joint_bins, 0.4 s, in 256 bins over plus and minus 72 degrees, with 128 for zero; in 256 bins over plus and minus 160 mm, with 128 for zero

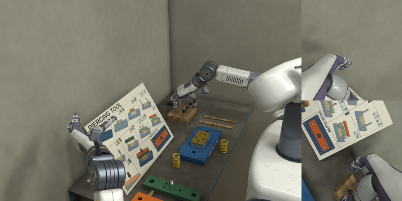R joints 60 84 -52 90 85 -59 -21, 551 -545 956, 10 -25 -96, 93 38 0, 67, tips 15 6 124, 23 87 126, 6 88 125, -10 40 66, -22 39 59. L joints 46 26 -24 120 36 -49 113, 586 46 1196, 28 -95 13, -96 -28 2, 96, tips 15 12 123, 21 -106 124, 4 -106 125, -13 -107 122, -28 -104 102. Torso joints 618. Base. Camera 43 628 1632, 46 -77 -45, -87 -48 -6

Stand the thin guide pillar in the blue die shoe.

139 108 134 90 131 121 76 177 128 128 128 128 128 128 128 128 128 128 128 128 128 128 128 128 128 128 128 128 128 128 255 128 128 128 128 128 128 128 128 128 128 128 128 128 128 128 128 128 128 128
